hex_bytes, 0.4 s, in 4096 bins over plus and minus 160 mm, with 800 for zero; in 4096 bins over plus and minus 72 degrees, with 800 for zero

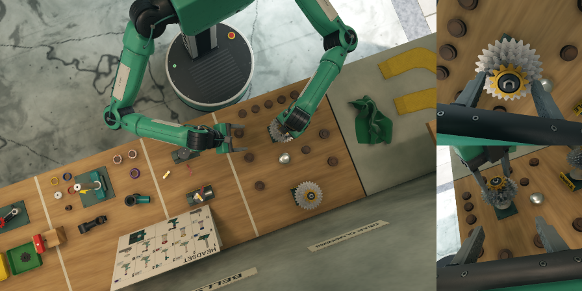R 94 1252 139, 80 59 9, 11 0 -99, 77. L 276 1319 189, 0 100 0, 65 0 -76, 69. Base. Camera 1457, 0 100 9, 100 0 0

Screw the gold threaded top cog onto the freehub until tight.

8008008008008008004BA8037F78048008017F6C5B800800800
